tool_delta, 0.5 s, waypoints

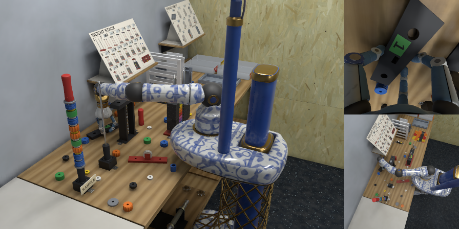R -373 937 1602, 0 100 -1, 73 0 -68, 50, tips 0 -44 147, 16 20 143, -21 20 144. Base. Camera 955, 0 46 89, 100 0 0

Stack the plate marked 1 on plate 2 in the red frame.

R438551367500501435485t500530491i490475490m509482494 B500500500
